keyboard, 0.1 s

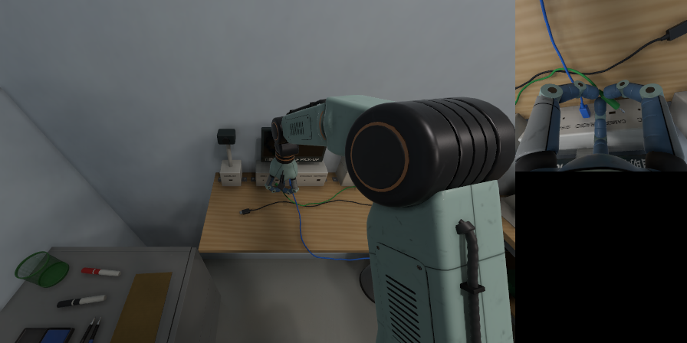R 87 530 450, 2 100 -2, -75 3 66, 9, tips 0 -12 132, 11 6 132, -11 5 132. Base. Head 0 44. Camera 591, 0 70 72, 100 0 0

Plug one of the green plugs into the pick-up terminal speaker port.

> d11 s2 i1 e6 x9
